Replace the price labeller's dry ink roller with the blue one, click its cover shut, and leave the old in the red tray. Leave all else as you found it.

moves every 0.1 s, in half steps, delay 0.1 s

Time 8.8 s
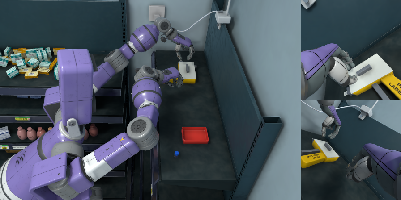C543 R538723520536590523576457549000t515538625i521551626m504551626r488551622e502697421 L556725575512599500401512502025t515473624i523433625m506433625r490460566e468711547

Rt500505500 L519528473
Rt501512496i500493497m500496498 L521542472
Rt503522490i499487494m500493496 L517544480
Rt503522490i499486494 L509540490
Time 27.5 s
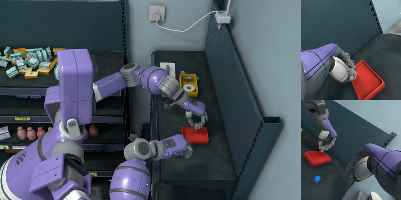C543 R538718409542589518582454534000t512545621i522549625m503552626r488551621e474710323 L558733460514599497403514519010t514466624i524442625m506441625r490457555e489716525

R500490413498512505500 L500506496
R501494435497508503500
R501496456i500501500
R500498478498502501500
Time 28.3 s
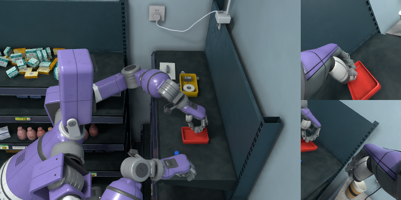C543 R538716393541590514585457530000t513544621i523550625m504552626r488551621e465715318 L558734460514599497403514519010t514466624i524442625m506441625r490457555e489717525

hold
L497498499
L497496497t501487496m500505498
L497496497
Ri500499500
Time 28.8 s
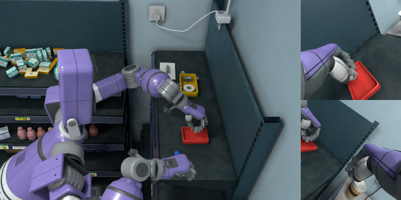C543 R538716393541590514585457530000t513544621i523551625m504551626r488551621e465715318 L558733459514599497403514519010t515466624i524442625m506441625r490457555e489717525

hold
hold
L500512500
Rt500499501m500498499 L500526500e498506505
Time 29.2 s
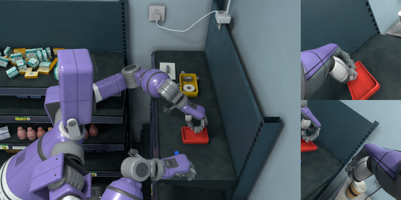C543 R538716393541590514585457530000t513544622i523550626m504551626r488551621e465715318 L558734459514599497403515519010t515466624i524442625m506441625r490457555e489717525

L500538500
L500540500
L500534500
L500522500
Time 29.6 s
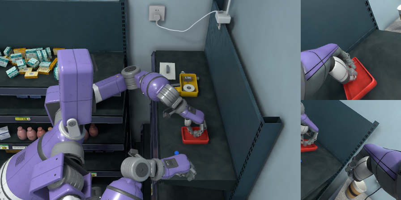C543 R538716393541590514585457530000t513544622i523550626m504551626r488551621e465715318 L558742459514599497403514519010t515466624i524442625m506441625r490457555e488720526

hold
hold
L500502500t502486495i498507497m500507497
Lt501488496i498506498m500506498
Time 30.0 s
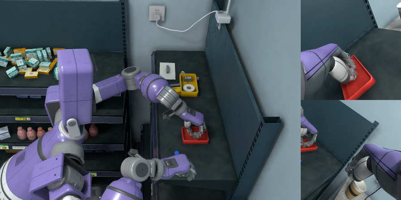C543 R538716393541590514585457530000t513544622i523550626m504551626r488551621e465715318 L558743459514599497403515519009t515466624i524442625m506440625r490457555e488721526

Lt501491497i499504498m500505498
Lt500497500i500502500m500502500
L500500500t500501500i501500500m500499500
Ri499499499 Lt500501500i500499500
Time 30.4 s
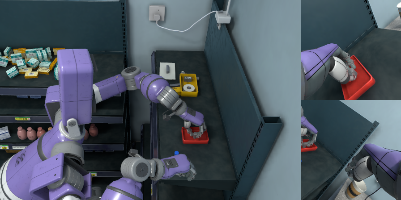C543 R538716393541590514585457530000t513544622i523550626m504551626r488551621e465715318 L557743459514599497403514519012t515467625i525441625m506439626r490457555e488721526

Lt500502500i500498500m500498500
Lt500502500i500497500m500497500
Lt500505500i500494500m500494500r500501502
Ri500498500 Lt500506500i500494500m500494500r500501505
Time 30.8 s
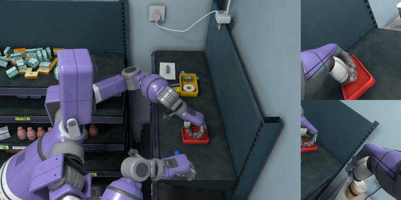C543 R538716393541590514585457530000t513544622i522551625m504551626r488551621e465715318 L557743459514599497403514519020t514471624i525436625m506435626r490458556e488721526

Li499495500r500502507
Lr500502507
Lr500501505
Lr500500503
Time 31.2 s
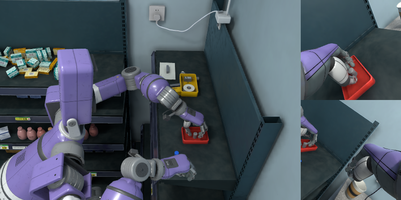C543 R538716393541590514585457530000t513544622i522550626m504551626r488551621e465715318 L558743459514599497403514519027t514474624i524432625m506432626r490460565e488721526

Lt501500500r500500502
hold
hold
L500498500
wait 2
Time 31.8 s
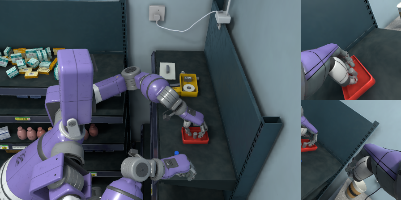C543 R538716393541590514585457530000t513544622i522550626m504551626r488551621e465715318 L558742459514599497403514519027t515474624i524432625m506432626r490460566e488721526

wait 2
L500498500
L500484500
Ri499498499 L499466498
L488448488500502500500
L471442473500506500500
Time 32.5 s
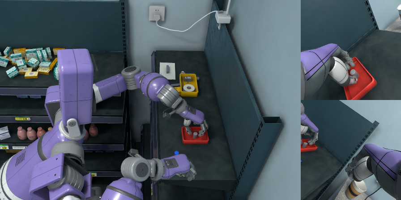C543 R538716393541590514585457530000t513544622i522550625m504551626r488551621e465715318 L557738459514599497403514519027t515474624i524432625m506432626r490460566e489718525

L449462452500510500500
L434494435501514502500e508486484
L431508429500514500500e507488482
L434510435500514500500
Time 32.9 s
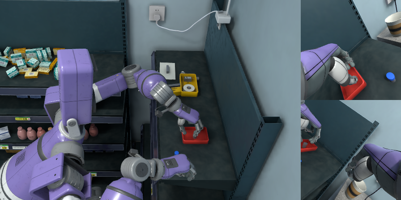C543 R538716393541590514585457530000t512544622i522550625m504551626r488551621e465715318 L544732446514599496405515528027t515474624i524432625m506432626r490460566e490714522

L449508452501510502500
L467504468501506502500
L484502483500504500500
Rt500499500
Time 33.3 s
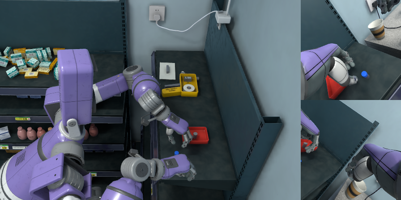C543 R538716393541590514585457530000t512544622i522550625m504551626r488551621e465715318 L537733438513599496406514533027t515474624i524432625m506432626r490460566e492713519

hold
Ri500499500
L502504499
L498514490
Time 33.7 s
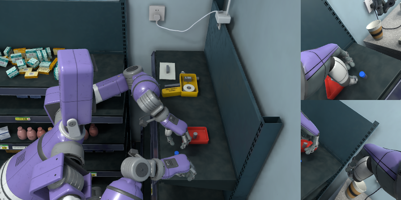C543 R538716393541590514585457530000t512544622i522550626m504551626r488551621e465715318 L537733438514599496407514533027t515474624i524432625m506432626r490460566e492714519

Ri500498499 L494526481
L494536481
L497542488
L498540494
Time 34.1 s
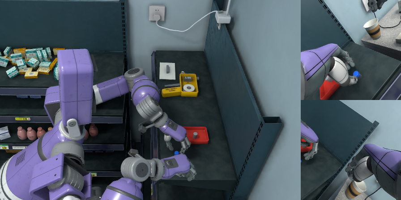C543 R538716393541590514585457530000t512543622i522550625m504551626r488551621e465715318 L536742435514599496407514533027t515474624i524432625m506432626r490460566e493717517

L499530498
L500516500
hold
hold
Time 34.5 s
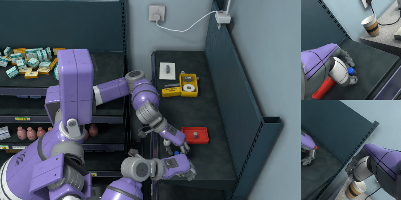C543 R538716393541590514585457530000t512543622i522550625m504551626r488551621e465715318 L535744434514599496407514533027t515474624i524432625m506432626r490460566e493720517

hold
Lt500495500i500504500m500506500
hold
Lt500495500i500504500m500506499
Ri499498499 Lt500496500i500505500m500506499
Lt500496500m500505500
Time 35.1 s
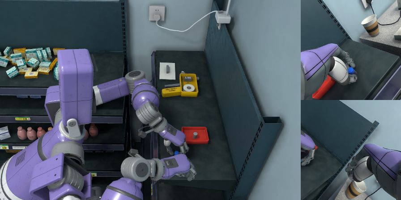C543 R538716393541590514585457530000t512543622i522550625m504551626r488551621e465715318 L536744434514599496407514533015t515469624i524437625m506439625r490460566e493720517

Lt500496500i500505500m500504500
Lt499500500i500505500m500499500
Li500505500
Lt500494498i500501499m500503498
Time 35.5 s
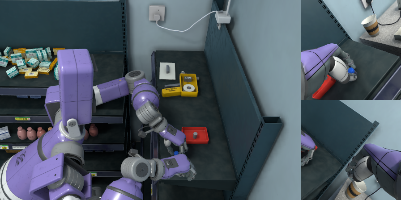C543 R538716393541590514585457530000t512543622i522550625m504551626r488551621e465715318 L535744434514599496407514533012t515468625i524442626m506440626r490460566e493720517

Lt502486496i499503498m500507498r500500498
Lr500500497
Lt502487496i499505498m500506498
Li499506498m500507497r500500497
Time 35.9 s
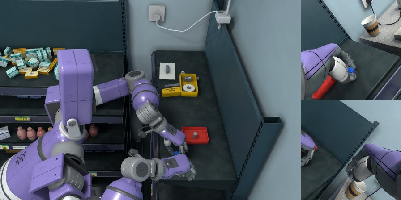C543 R538716393541590514585457530000t512543622i522550625m504551626r488551621e465715318 L536744434514599496407514533009t515465624i524441625m506442625r490460564e493720517

Lt501487496r500500497
hold
Ri500498500 Lr500499497
Lt501486496i498506498m499508497
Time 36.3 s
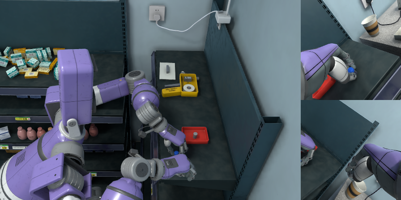C543 R538716393541590514585457530000t512543622i522550625m504551626r488551621e465715318 L535744434514599496407514533008t516465624i524442625m506442625r490459560e493720517

L500492500r500499497
Ri499498499 L500476500t501486495i498507498r500499497
R499500509 L500452506t501485495
R500502522502498499500 L503428518m500508496r500499499
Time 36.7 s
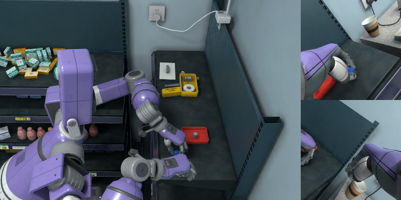C543 R538716394541590514585457530000t512543622i522550625m504551626r488551621e466714318 L536739435514599496407514533008t516465624i523442625m506442625r490458556e493717517

R500506546501494497500 L509430546500498500500r500499499e482464525
R500512572501490497500 L517454577498496501500t501484494i499508497e469480554
R499514591503488497500 L522482599498496501500
R500514604505488496500 L523496607500496500500
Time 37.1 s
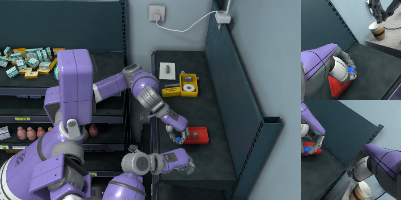C543 R538718407542589518582455534000t512543622i522550625m504551626r488551621e474711323 L538729449514599495406514531007t516465624i523442625m506443625r490457555e487713526

R498514609504486494500 L522502610500496500500m500508496
R497514607504486494500e567476556 L521502606500496500500t501483494
R498516609504486494500e568480563 L521502608503496501500
R499516611505486496500e567482572 L524500609502496499500
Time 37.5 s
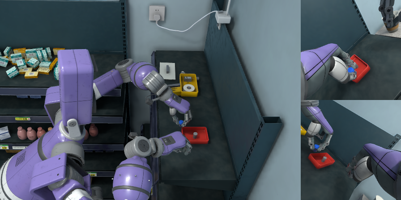C543 R537721428543587524577451540000t512543622i522550625m504551626r488551621e488707335 L542729469514599495405514529007t516465624i524442625m506443625r490457555e478717539

R500516608505486496500e563488578 L523504607500496500500
R500514608504486494500 L521500608500496500500
R500516608504486494500 L521502608500496500500
R500514608504486494500 L523502605500494500500
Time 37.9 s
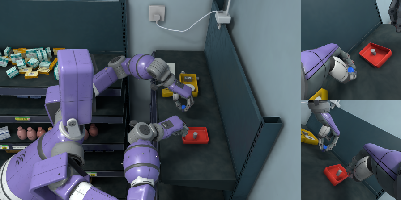C543 R537724452543585530571447546000t512543622i522550625m504551626r488551621e501705352 L547730492514599496405514526007t516465624i524442625m506443625r490457555e468720548

R499514607504486494500 L523502605e470500521
R499514607505486496500 L521502606502496499500
R499514607505486496500 L521502608502496499500
R500518608504486494500e524510594 L521502608500496500500
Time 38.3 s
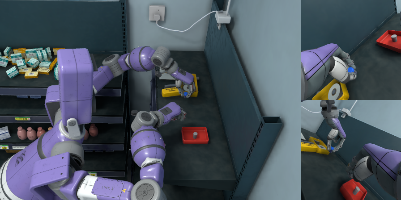C543 R537727478542582538564443552000t512543622i522550625m504551626r488551621e509707371 L552730518514599497404514523007t516465624i524442625m506443625r490457555e463721552

R501516610504486494500 L523500607500494500500
R499514607504486494500 L523500605
R499514607504486494500 L521502602502496499500
R500514608504486494500 L519510598502496499500
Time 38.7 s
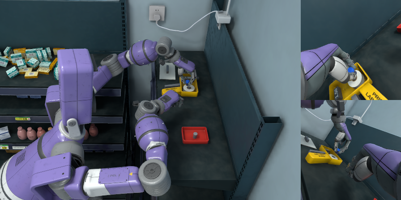C543 R537730498542580543557440556000t512543622i522550625m504551626r488551621e512710391 L556730538513599497403514520007t516465624i524442625m506443625r490457555e463721552

R500514604504488494500 L516518574
R501512600505488496500 L509528542
R500510578505490496500 L503528512500498500500e490504506
R502506556503492497500 Le493502505
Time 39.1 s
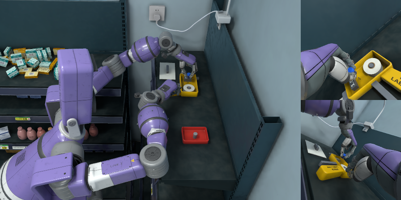C543 R536733520540578549550437560000t512543622i522550625m504551626r488551621e511714408 L559735551514599497403514519007t516465624i524442625m506443625r490457555e463722552

R502504530
R503502512502498499500
R501500502
hold
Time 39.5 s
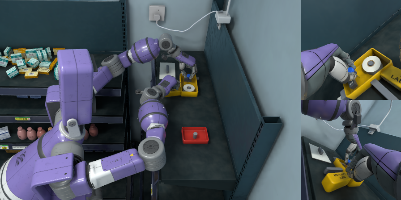C543 R537734526539577551547436561000t512543622i522550625m504551626r488551621e510715411 L559736551514599497403514518007t516465624i524442625m506443625r490457555e463722552

hold
hold
L502508499503500501500
L502514499504500505500
L501516497502500506500
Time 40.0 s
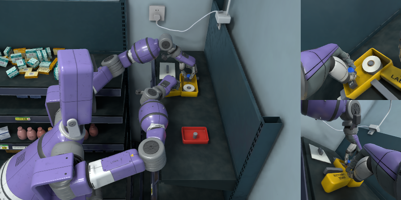C543 R536734526539577551547436560000t512543622i522550625m504551626r488551621e510715411 L559737551512599499402512518007t516465624i524442625m506443625r490457555e463723552

L501516497502500506500
L502514499
L500512500
L500510500m499509495
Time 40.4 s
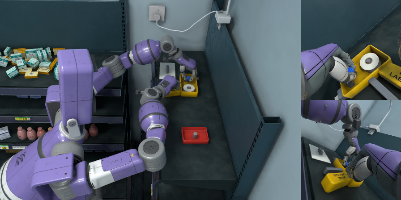C543 R536734526539577551547436560000t512543622i522550625m504551626r488551621e510715411 L559740551510600500402510518007t516465624i524442625m506443625r490457555e464723551

L500510500
hold
hold
hold
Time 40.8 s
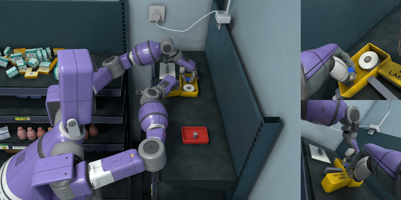C543 R536734526539577551547436560000t512543622i522550625m504551626r488551621e510715411 L559741551510600500402510518007t516465624i523443625m505443624r490457555e463724551

R505506513 L500506500
R509516527 L500512500
R511528532 L501516502
R511532530 L501516502
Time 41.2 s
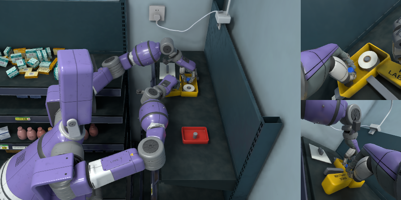C543 R538736530539577551547436561000t512543622i522550625m504551626r488551621e509717415 L559743551510600500402510518006t516465624i523443625m505443624r490457555e463725552

R508530518 L501516502
R502524506 L500518500
R501520502t501511495i499490496m501493496r500499499 L501522502
Rt503523487i498481491m501488494r501497499 L501526502t500485495m501508497
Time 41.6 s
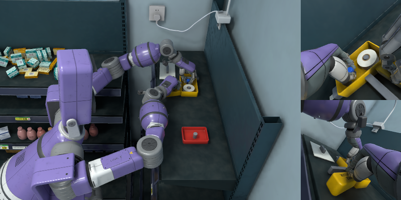C543 R539740532540576551547435560000t512547620i522551626m504553627r488551621e509720417 L559744551511599500402511518006t515464624i523443625m505443624r490457555e462726552

Rt503520490i497480491m501487494 L501526502
Rt503515493i498484493m501488495r500499500 Lt502484494
Rt504510496i500488495m501490496 L503526501
R503516503t504505499i500491497m501492497r499502501
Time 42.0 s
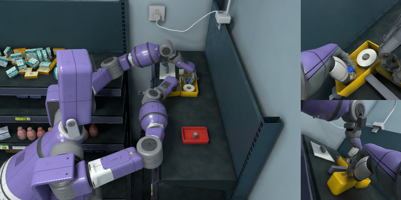C543 R538740532540576551546435560000t511548620i521548625m503553627r488549620e509720417 L559745551512599500402511518006t516463623i524442625m506442624r490457555e462726552

Rt503500501i499495498m501493497 L503524501t501488496i499506498m500506498
Rt502499502m501494498 L503518501t500496499i500502499m500502499
L503512501t500501500i500499500m500499500
Rt503499501 L503506501t500501500i500499500m500499500
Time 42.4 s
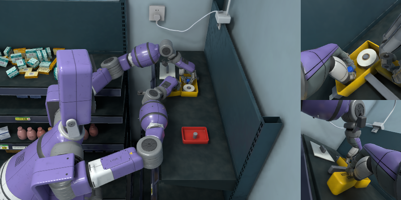C543 R538740532540576551546435560000t512549621i521549625m503554627r488551621e509720417 L559744551511599500402511518008t516464623i524441625m506441624r490457555e462726552

Rt504499501 L503500501t500502500i500498500m500499500
L503498501499500498500t500502500i500498500m500498500
L501498502498500494500t500504500i499496500m500497500
L499498503497500493500t500503500m500497500
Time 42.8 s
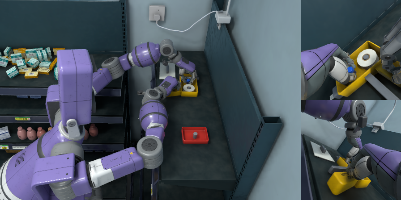C543 R538740532540576551546435560000t512549621i521549625m503554627r487551621e509720417 L559744551512599499402512518013t515467624i524439625m506439625r490457555e462726552

L501498502497502493500i500499500m500497500
L501498502497500493500m500499500
L499496503495500493500
L499486503m500501500
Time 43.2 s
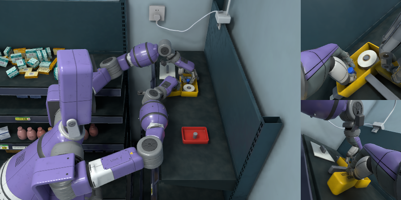C543 R538740532540576551546435560000t512549621i521549625m503554627r487551621e509720417 L559743551517598497403518518015t515467623i524437625m506436625r490457555e459727554

L501470502
L498444505e508470494
R503514503 L491432515501498502500i500499500m500499500r500501503e508460494
R503502503 L468452542501494502500t500501500r500502506
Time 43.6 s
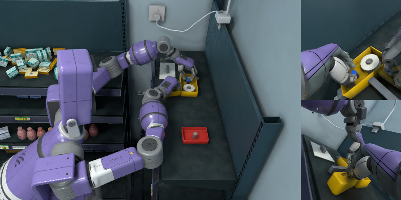C543 R538740532540576551547435560000t512549621i521549625m503554627r487551621e509720417 L558734552518598496403518518016t515469624i524437625m506437625r490457555e461722553

R503484501 L445490566502490504500t500502501i500498501m500499501r500503507
R498456494498502501500 L431508583500488504500m500499501r500502506
R490432480498506501500t504499500i499499499m501496497 L427512580500490504500i500499500r500500504
R477434455495514504500t504500500i499498499 L430512575500490506500t500501500r500500503
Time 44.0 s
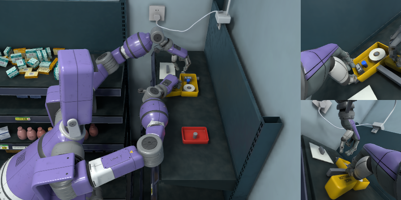C543 R538734532540577550548436560000t512547622i521548625m504552627r487551621e508714416 L546732566515599498402516511020t515471624i524435626m506436625r490460563e450722558

R467446436492520508500t504503499i499497498m501495496 L436514570500490506500
R465458432490520508500t504505499i500495498r500499500 L453512554502492504500
R468466440492518508500t505506499i500494498m500494497 L470506537501494502500
R478478457493512505500t505507498i499494498m500493497 L485502517
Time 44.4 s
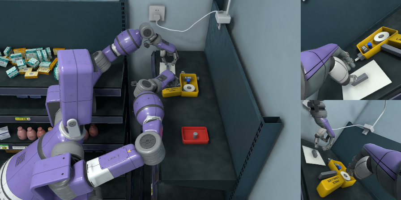C543 R532723519542581541558441556000t512548621i521549625m504553627r487550621e508703409 L534734579513599499401513505021t515471624i524435625m506436625r490460566e443723560

R486486471495508504500t504499501i499498499m500495498
R494494485t503495501i499500500m500496498r500501500 L500502500
Ri501500500m500497498
hold
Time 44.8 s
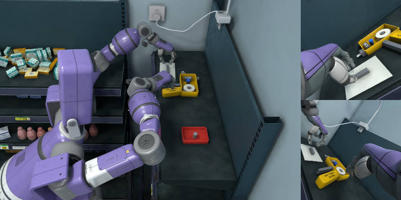C543 R529720514542583537562444555000t512546622i522549625m503553626r487551621e508701407 L533734580512599499401512504021t515471624i524435625m506436625r490460566e442723561

R500500500t503497501
Rt502497501 L502500499t500497500i500502500m500503500
L509498490501502502500t500495500i500504500m500505500
L519496479i500504500m500506500
Ri500501500 L536494461500504504500t500496500i500504500m500506500
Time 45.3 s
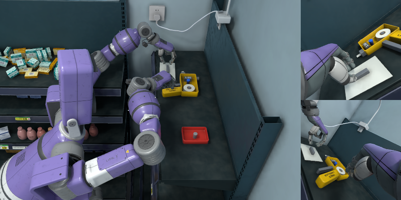C543 R529720514542583537562444555000t512546621i522549625m503552626r487551621e508701407 L534734579511599500401511505014t515468624i524438625m506439626r490460566e444723560

L549494447500508506500t500496500i500504500m500506500e550484484
L560492436501510508500t500496500i500504500m500506500
Rt501497501i501501501 L564490430501508508500t500496500i500505500m500506500
L567490426501508508500t500496500i500505500
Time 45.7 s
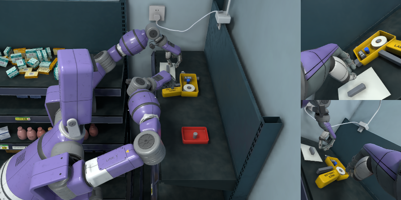C543 R529720514542583537562444555000t512546621i522550625m503552626r487551621e508701407 L546732565506600499401506511002t515463624i524443625m506447626r490460566e457720555

Rm500498499 L565492427501510508500t500496500i500505500
Rt501497500 L556502437500508506500t500496500i500505500
L546514450502506506500t500498499i499501499m500501499
L526524474t500494498i499503499m500503498r500500499
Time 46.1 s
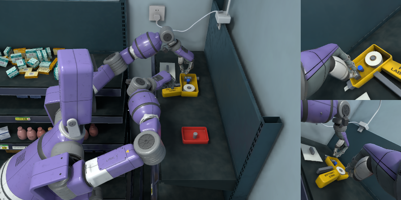C543 R529720513542583537562444555000t512545621i523550626m503552626r487551621e508701407 L557732553501600499401501516000t515459625i524448626m506449626r490460566e470717546

Ri499499500 L511528489500502500500t501489496i498505498m499505497r500500497
L500520500t500492498i499504499m499504498
Rt501500501m501498499 Lt500497499i500501499m500502499r500500497
Lr500500497
